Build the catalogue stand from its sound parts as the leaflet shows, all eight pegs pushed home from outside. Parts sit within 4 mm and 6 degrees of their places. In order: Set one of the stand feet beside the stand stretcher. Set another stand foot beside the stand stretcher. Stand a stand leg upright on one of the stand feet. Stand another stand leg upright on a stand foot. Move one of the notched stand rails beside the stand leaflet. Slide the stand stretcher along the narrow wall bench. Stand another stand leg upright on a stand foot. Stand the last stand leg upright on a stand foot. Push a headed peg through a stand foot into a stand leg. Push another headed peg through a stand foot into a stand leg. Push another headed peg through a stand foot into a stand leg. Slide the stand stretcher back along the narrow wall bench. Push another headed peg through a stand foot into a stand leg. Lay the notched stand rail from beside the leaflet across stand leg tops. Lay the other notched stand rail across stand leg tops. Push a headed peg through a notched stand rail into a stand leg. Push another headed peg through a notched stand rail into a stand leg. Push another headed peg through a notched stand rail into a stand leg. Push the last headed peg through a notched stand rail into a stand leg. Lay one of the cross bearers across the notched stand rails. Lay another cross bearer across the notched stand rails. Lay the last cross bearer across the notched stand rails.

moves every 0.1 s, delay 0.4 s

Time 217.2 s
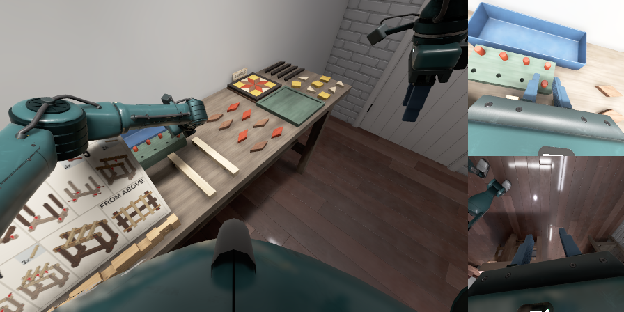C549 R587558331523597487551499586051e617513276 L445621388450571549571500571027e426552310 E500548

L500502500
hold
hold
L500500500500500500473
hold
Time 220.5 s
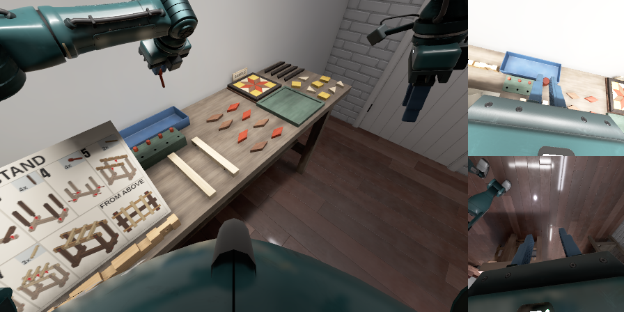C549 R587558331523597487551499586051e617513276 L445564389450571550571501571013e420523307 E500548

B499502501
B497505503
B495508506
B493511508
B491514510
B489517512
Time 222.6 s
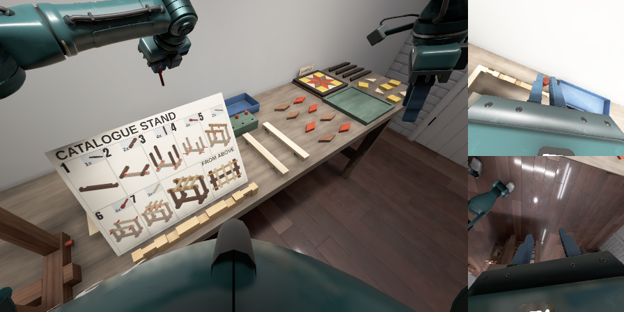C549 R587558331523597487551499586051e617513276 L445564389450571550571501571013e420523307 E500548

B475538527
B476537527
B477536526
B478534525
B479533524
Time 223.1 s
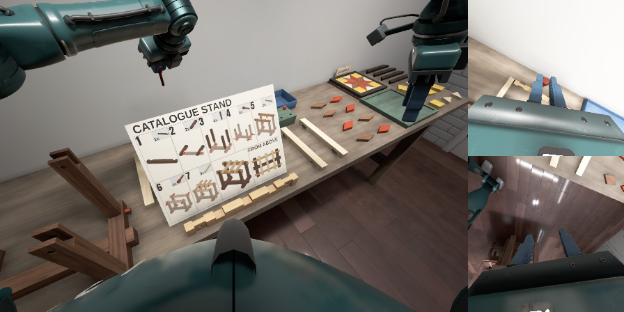C549 R587558331523597487551499586051e617513276 L445564389450571550571501571013e420523307 E500548

B480531522
B481529521
B482527520
B484524518
B487521515
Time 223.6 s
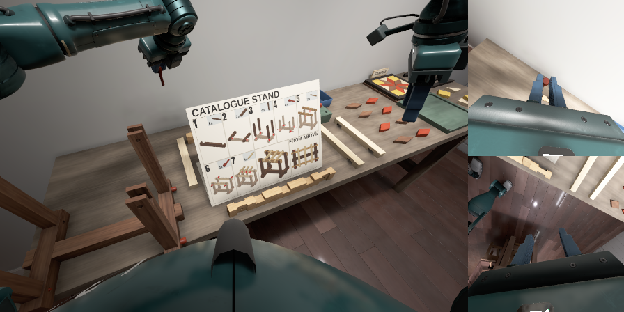C549 R587558331523597487551499586051e617513276 L445564389450571550571500571013e420523307 E500548

B488519513
B490516512
B492513510
B494510507
B496507505
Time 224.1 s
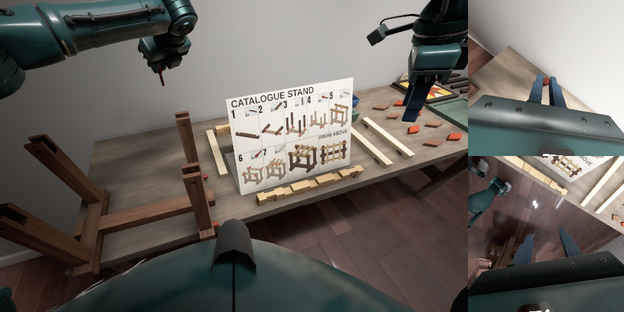C549 R587558331523597487551499586051e617513276 L445564389450571550571500571013e420523308 E500548

B498504503
hold
hold
hold
L496503498500500497500
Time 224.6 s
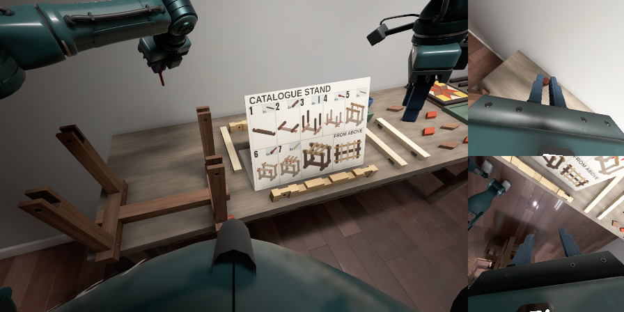C549 R587558331523597487551499586051e617513276 L445564389450571550571500571013e420523307 E500548

L489507496499500492500
L480513492499500486500
L473519489498499482500
L466524487497497478500
L462529485497496475500
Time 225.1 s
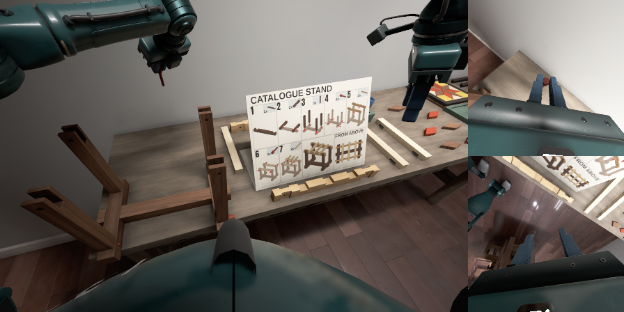C549 R587558331523597487551499586051e616513276 L444564389451572550571499571013e418523307 E500548

L459531483497495474500e453520468
L459531483496493474500e460517467
L461531482494490474500
L462532481493488475500
L463530479493487475500
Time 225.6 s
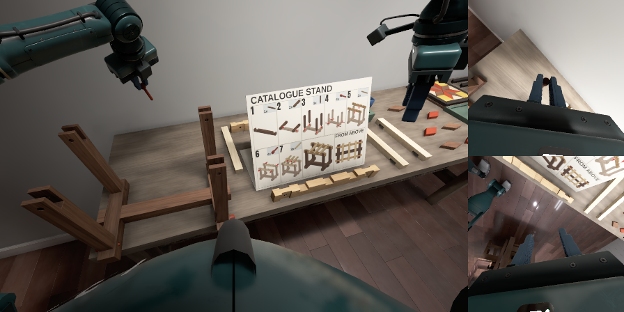C549 R587558331523597487551499586051e617513276 L429575382478586545564478574013e396531297 E500548

L465529476493486475500
L468528473492486476500
L470529470491486477500
L472529467490487479500
L474530463490489481500
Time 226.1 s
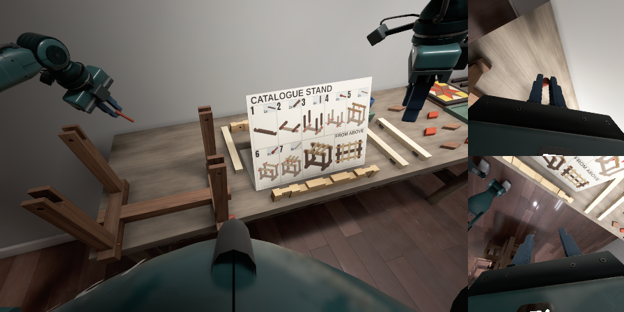C549 R587558331523597487551499586051e617513276 L407592372514593535532462587013e379541280 E500548

L478530461491491482500
L481532460491493484500
L487534461491494486500
L493535462492495487500
L499536464492496488500
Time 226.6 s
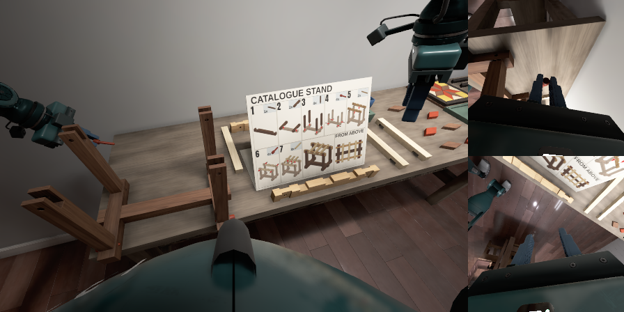C549 R587558331523597487551499586051e617513276 L391608355544586527494472596013e371548266 E500548

L504535468493497490500
L509529477494498492500e501506500
L510521485496499494500e502505502
L507511493498500497500
L504505496
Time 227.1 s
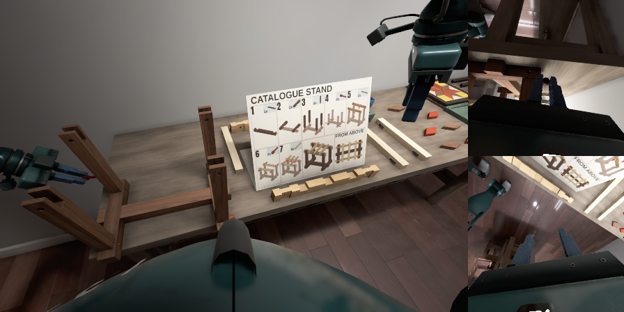C549 R587558331523597487551499586051e617513276 L385626333563575521478492597013e368553256 E500548

L502501499
hold
L500500500
hold
hold
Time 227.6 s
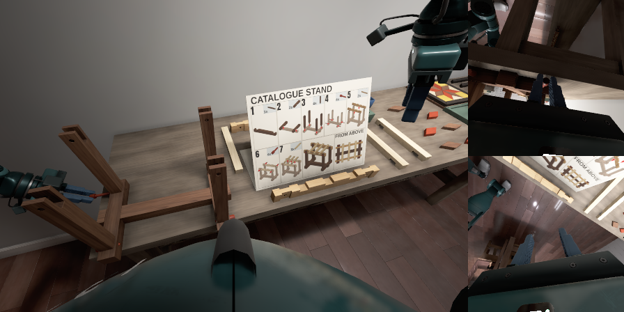C549 R587559331523597487551499586051e617513276 L389636326569570517475500597013e369556256 E500548

L503500501499499500509
L506500501
L506500501500500500500
L503500500
L502500500
L502500501
L503500501
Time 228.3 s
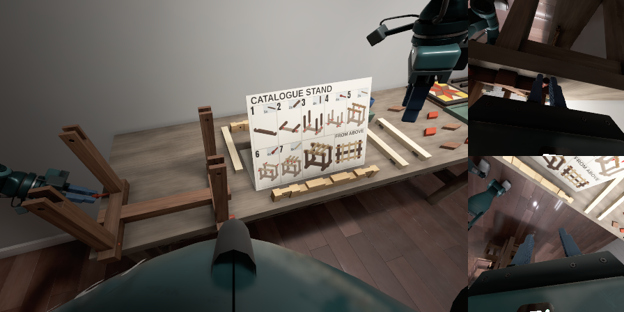C549 R587559331523597487551499586051e617513276 L390636326569570517475501597014e369556256 E500548

L504500501
L503500501
hold
hold
hold
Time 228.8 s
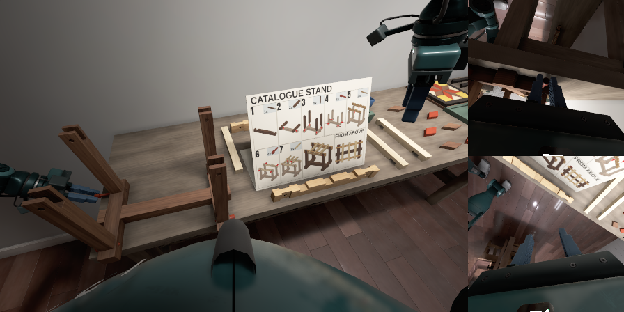C549 R587559331523597487551499586051e617513276 L392636326569570517475501597014e369556256 E500548

L505500501
L511499503500500501500
L513499503500500502500
L512500503
L511501503
L512500503
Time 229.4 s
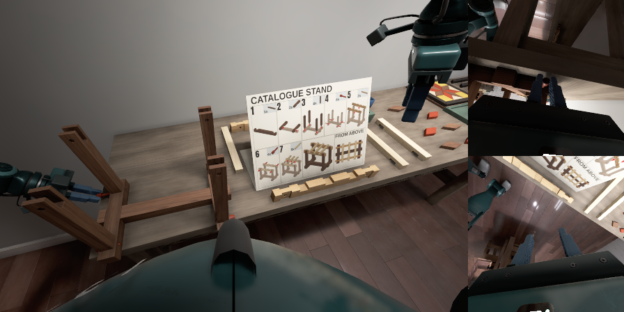C549 R587559331523597487551499586051e617513276 L393636327569570517475501597014e369556256 E500548

L510500502
L507500502
L504500501
hold
hold
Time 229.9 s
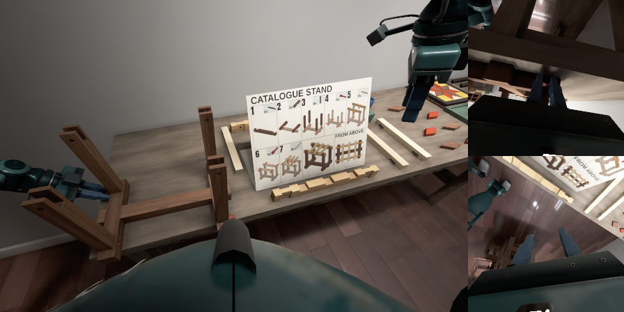C549 R587559331523597487551499586051e617513276 L401636329568572517475500597014e369556256 E500548

hold
R500500500500500500484 L501500500500500499512
hold
hold
hold
hold
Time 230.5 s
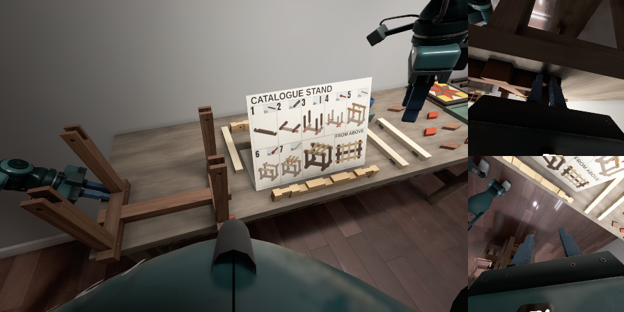C549 R587559331523597487551499586051e617513276 L402636329567572517475500597014e369556256 E500548

hold
R499503501500499501500 L499500500
R498509501500496502500 L497499499
R495519503500492503500 L493497498
R492531505500488505500 L489494497
R489541506500485506500 L484490498499500501500
R488548506500482507500 L480485501498500502500
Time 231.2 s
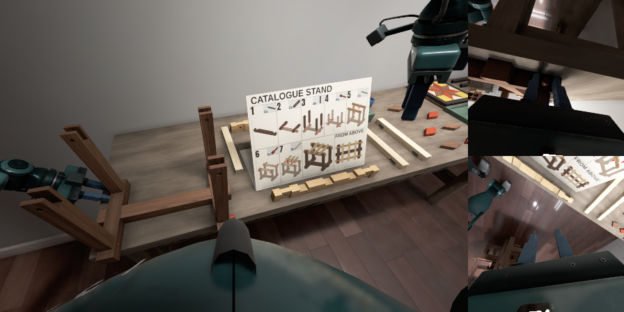C549 R587559331523597487551499586035e617513276 L402636329568571517475500597026e369556256 E500548

R488552506500480507500 L478480506495501504500
R489553506501481507500e501518505 L477476515492502507500
R490553506501481507500e500516505 L480473524490503509500
R490552506501480506500 L485472531489503511500
R491551506502480506500 L490469533490503513500
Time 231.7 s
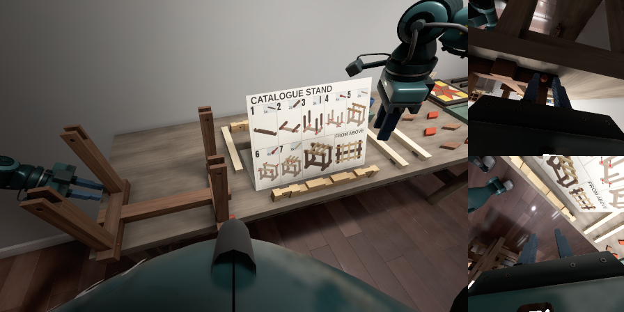C549 R582577334516598491529504596035e618520278 L395632328567572516475502597026e368554255 E500548

R492548506503482506500 L495465530492502514500
R493542505503486505500 L500460522495501515500e510478522
R495535504502490504500 L503456513498500517500
R497524502501494503500 L504455500500500519500
R499514500501497501500 L505455488500501521500
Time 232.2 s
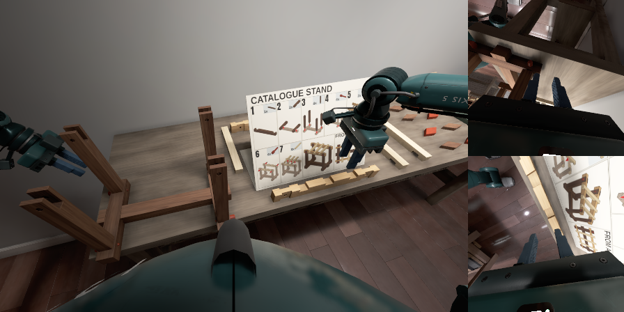C549 R577603337507600496495504600035e618531282 L386619340556583501478513597026e374552271 E500548

R499506500 L505455478500501521500
L503456472500501520500
L502457468499501519500
L501458467498501518500
L500460468498501516500
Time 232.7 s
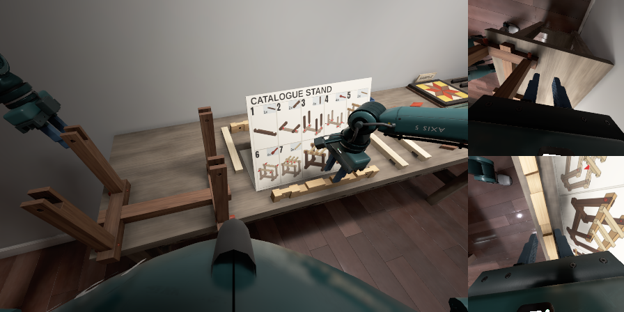C549 R574623339500600500474500597035e616538284 L387594345523597495475511596026e374540273 E500548

L500465472498501514500
L499472477498501511500e499487493
L500482485498501507500e500484494
L500489491e500488495
L500496497499500501500
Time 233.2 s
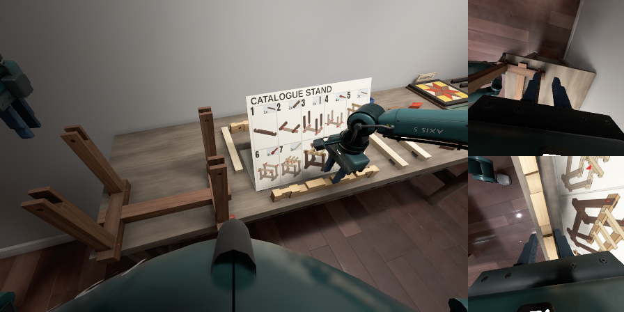C549 R574624339500600500474500597035e616538284 L387570329487599495475502597026e370533263 E500548

hold
hold
hold
R500505500
R500510500
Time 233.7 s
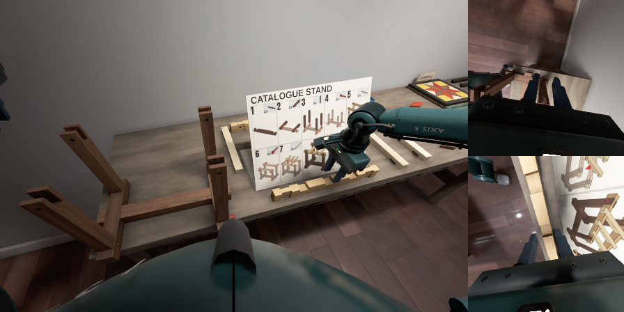C549 R574623339500600500474500597035e616538284 L387560322475597494475500597026e369527260 E500548

R500516500
R501519500e495505506
R501520500
R500517500
R500513500
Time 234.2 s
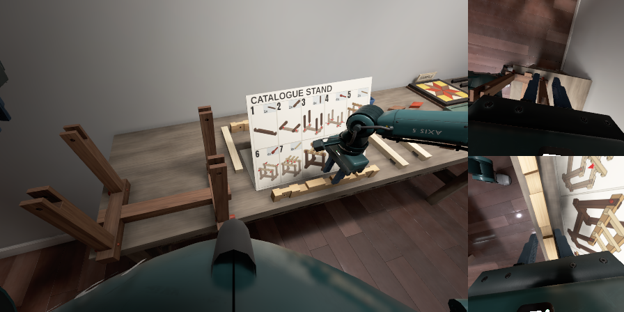C549 R574625339500600500474500597035e616539285 L387560322475597493475500597026e369527260 E500548

R500508500
hold
R500501500
hold
hold
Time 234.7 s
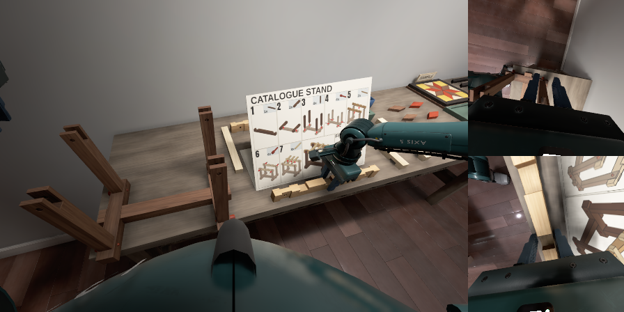C549 R574635339500600500474500597035e614542287 L387560322475597493475500597026e369527260 E500548

R500500500500500500465
hold
hold
hold
hold
R500496499
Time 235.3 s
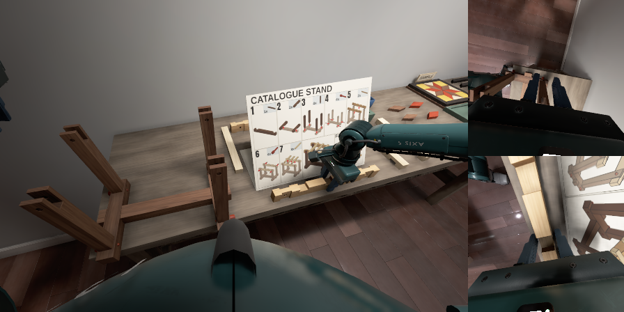C549 R574636339500600500474500597031e613543287 L387560322475597493475500597026e369527260 E500548

R500491499
R499482501
R497474500500500501500
R492465499501501503500
R486459497502503504500
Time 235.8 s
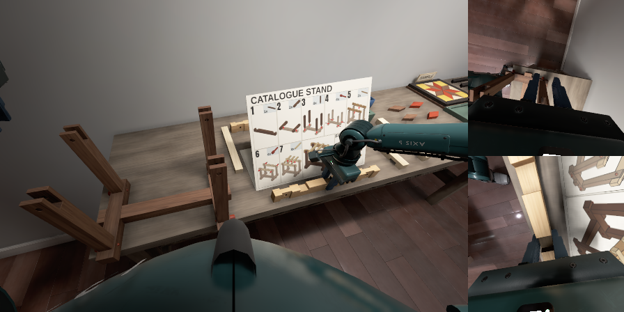C549 R574635339500600500474500597024e613543287 L387560322475597493475500597026e369527260 E500548

R478456496504506505500
R472456496505509507500e505484492
R470455498505512508500e504485493
R469455501506514509500e502487495
R469455505506515508500e497486501
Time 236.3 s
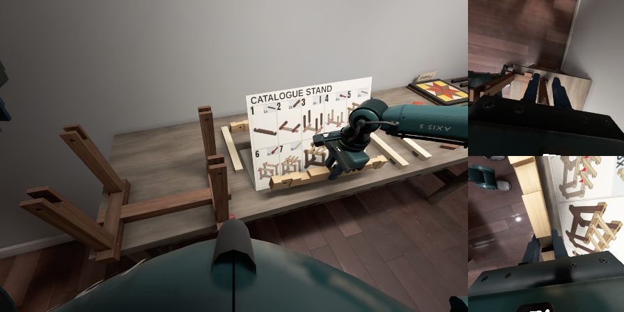C549 R571620338497600502476497597024e617537283 L387560322475597493475500597026e369527260 E500548

R470456509505514506500e492484507 L500500500
R469456511504513504500e487482512
R468457512503513503500e482481516
R467459513503513501500e477479519
R464461512502512500500e472475520
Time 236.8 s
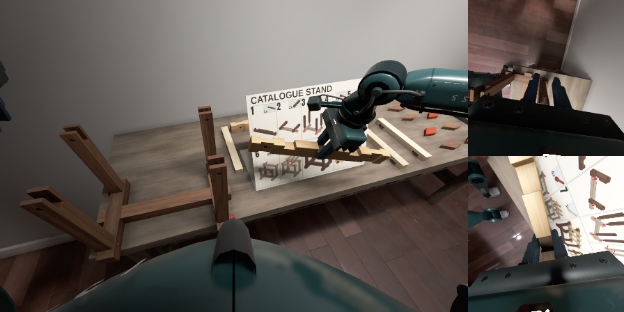C549 R553593339484597517503484599024e618529280 L387560322475597493475500597026e369528260 E500548

R461464512501511499500e466475522
R458467511501511498500e460475522
R455472510501510497500e453477522
R452476509501509496500e447479520
R449481508501509495500e441481518
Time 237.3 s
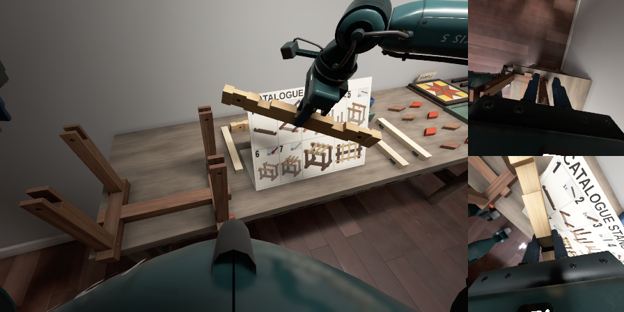C549 R535571345487596525528480594024e607518289 L387560322475597493475500597026e369527260 E500548

R448486506500508494500
R448492504500507493500
R449498503500506493500
R453502502500505494500
R460504501500504495500
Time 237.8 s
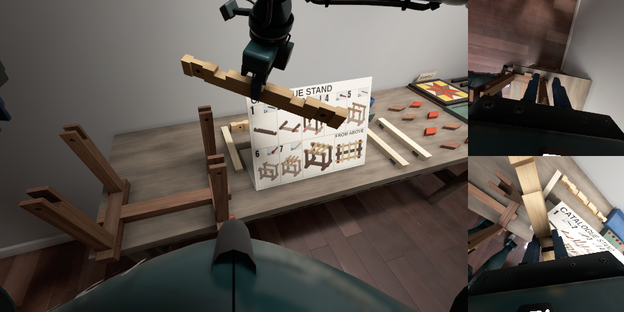C549 R509558349499596526543477587024e580505300 L387560322475597493475500597026e369527260 E500548

R471504501501503496500
R482503500501502498500
R492501500
hold
hold
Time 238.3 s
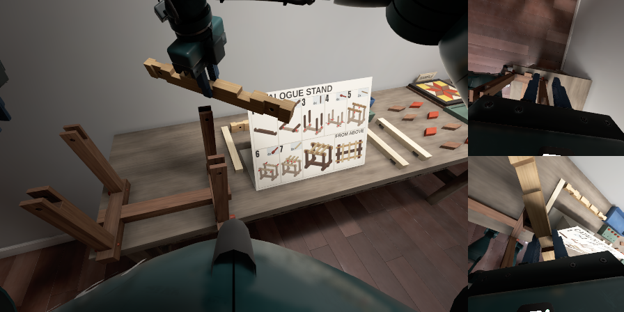C549 R484558350513596524549473583024e547505304 L387560322475597493475500597026e369527260 E500548

hold
hold
B501498504
B502494512
B503488520
B505483528
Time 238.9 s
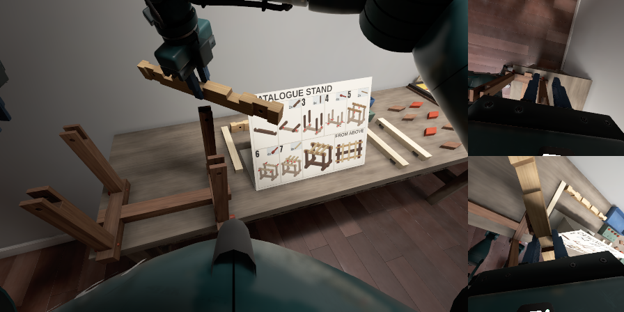C549 R481559350515596524550471582024e540507303 L387560322475597493475500597026e369527260 E500548

B507480536
B508476543
B509473549
B510470554
B511467558
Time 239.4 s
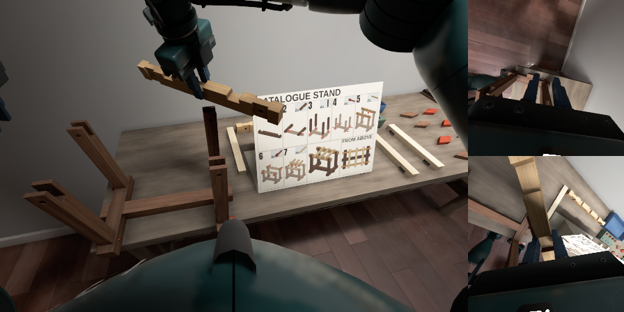C549 R481559350515596525550471582024e540507303 L387560322475597493475500597026e369527262 E500548

B512466561
B513465564
B513464565
B513464565
B513464565
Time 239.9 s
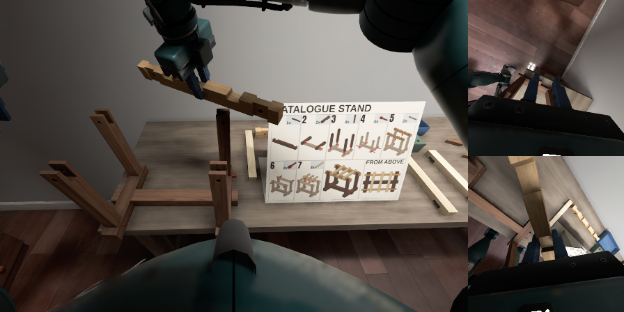C549 R481559350515596524550471582024e540507303 L387560322475597493475500597026e369527260 E500548

B512465563
B511467560
B510469555
B510472550
B508475544
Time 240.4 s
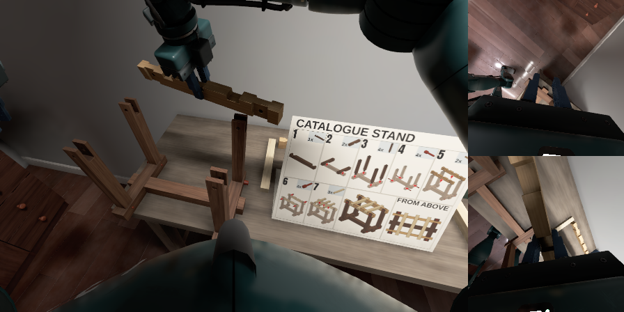C549 R481559350515596524550471582024e540507303 L387560322475597493475500597026e369527260 E500548

B507479537
B505483530
B504488522
B503492515
hold
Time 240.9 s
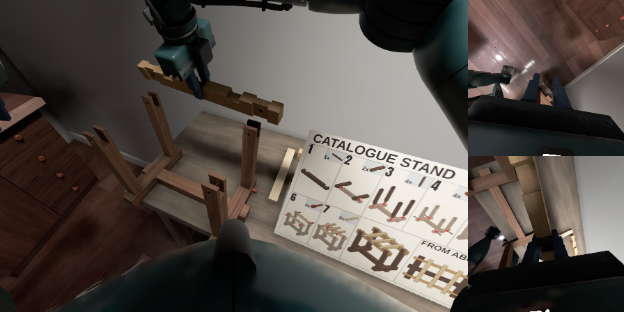C549 R481559350515596524550471582024e540506302 L387560322475597493475500597026e368527262 E500548

hold
hold
hold
hold
R500495499
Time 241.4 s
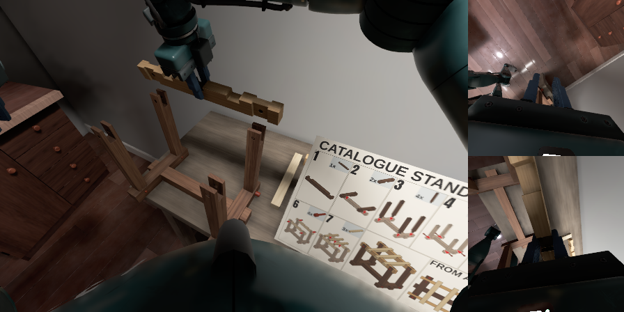C549 R481559350515596524550472582024e540506303 L387560322475597493475500597026e369527260 E500548

R500491498
R499491499500499499500
R498496500
R497506500500499500500
R497513500
R498515501
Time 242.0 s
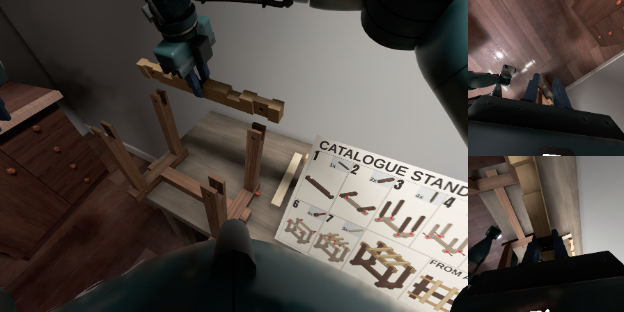C549 R481557350515596524550471582024e540506303 L387560322475597493475500597026e369527260 E500548

R499513500
R500509499
R500505500
hold
R500500500
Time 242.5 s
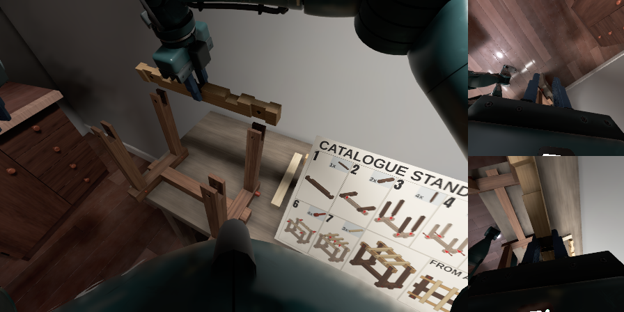C549 R480561350515596525548471583024e539507304 L387560322475597493475500597026e369527260 E500548

hold
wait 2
R500502500
R500505500499500500500
R501506500
R500505499
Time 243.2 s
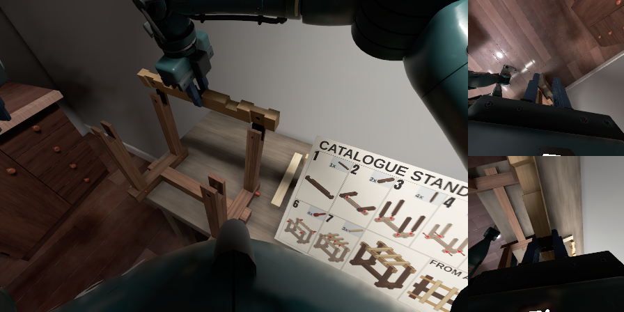C549 R479564350515596525548471583024e539509304 L387560322475597493475500597026e369527260 E500548

hold
R499500497
R498500497
R498500497
R498500499
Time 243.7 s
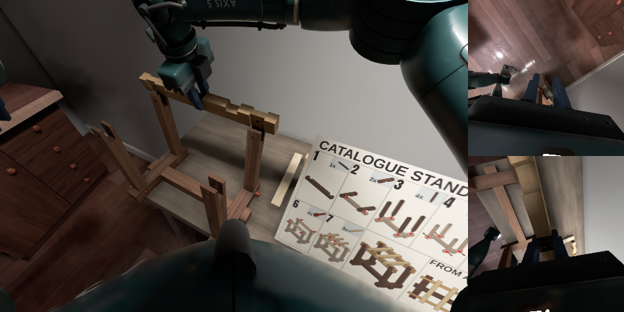C549 R480567350515596524548472583024e539510305 L387560322475597493475500597026e369527260 E500548

R498499500
R498499501
R498499501
hold
R501499499
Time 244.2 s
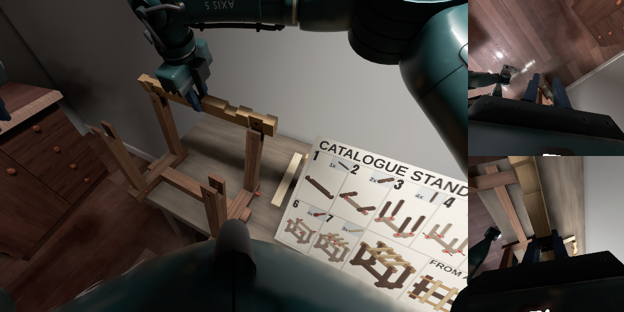C549 R479567349515596524548472583024e539510305 L387560322475597493475500597026e369527260 E500548

R502500499
R502500499
R500500498
R499500498
R498500498
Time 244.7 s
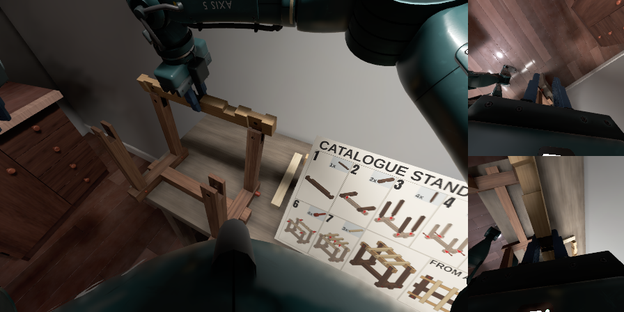C549 R478567349515596524548472583024e538510305 L387560322475597493475500597026e369527260 E500548

R498500498499500501500
R499500499493500504500
R500501501487500508500
R501501502485500510500
R501502502486500509500
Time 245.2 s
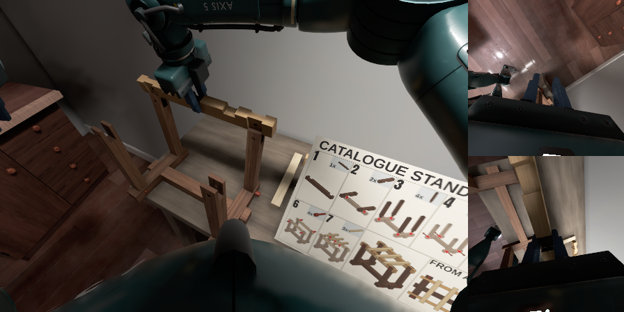C549 R478567349515596524548472583024e539510305 L387560322475597493475500597026e369527260 E500548

R501503502491500505500
R501504502496500502500
hold
R501500500
R500500500500500500500
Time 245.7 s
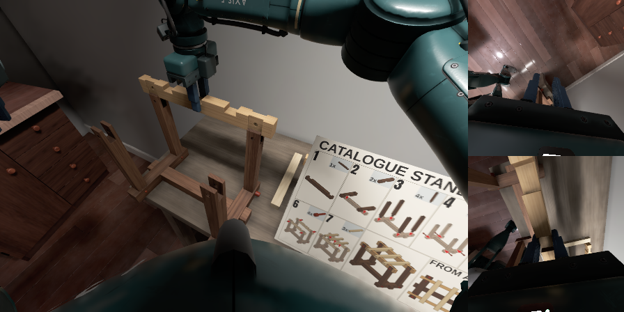C549 R478568349501600501550499586024e541516307 L387560322475597493475500597026e369527260 E500548

hold
hold
R500505500
R500512500
R501515500499500500500
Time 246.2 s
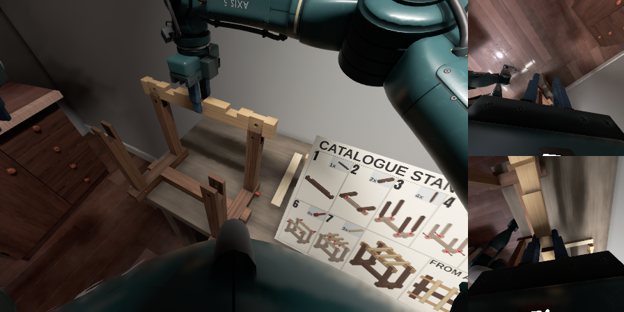C549 R479569350500600499550501586024e541517308 L387560322475597493475500597026e369527260 E500548

R501514500
R500510500
R500506500
R500503500
hold
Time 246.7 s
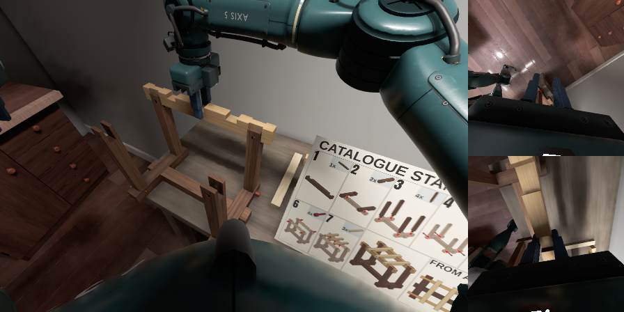C549 R479574350500600498550502587024e541520308 L387560322475597493475500597026e369527260 E500548

hold
R500501500500500500512
hold
hold
hold
R500498499
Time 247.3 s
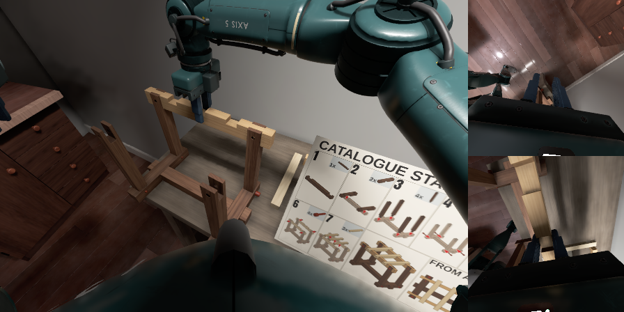C549 R479577350500600498550502587024e541521309 L387560322475597493475500597026e369527260 E500548

R500495500
R500489500
R500481500
R504474500
R510469500499500499500
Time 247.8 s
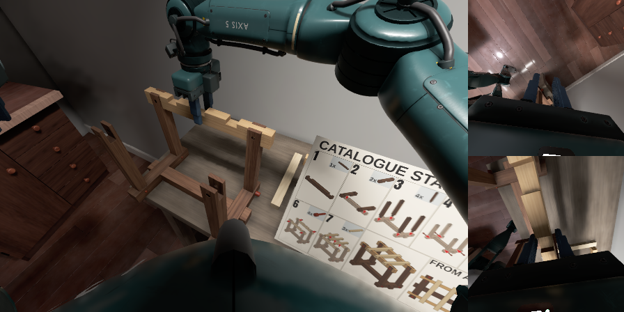C549 R479577350500600498550502586036e542521309 L387560322475597493475500597026e369527260 E500548

R521470501498501499500
R532474502497501499500
R541482503497501498500
R547492503497501498500
R551501503496501498500
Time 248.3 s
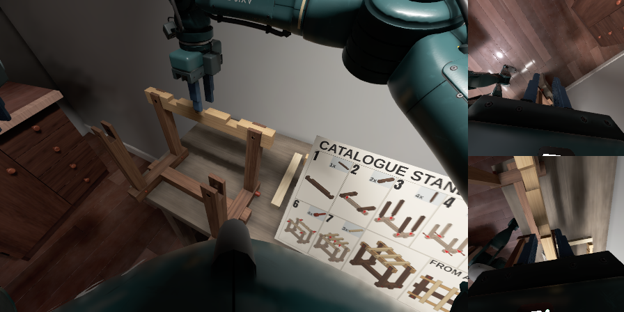C549 R481566350500600498550502587036e542516308 L387560322475597493475500597026e369527260 E500548

R552508504496501498500
R551515503497500497500
R550519501497500497500e537505495
R549521499497500498500
R549521498497500498500
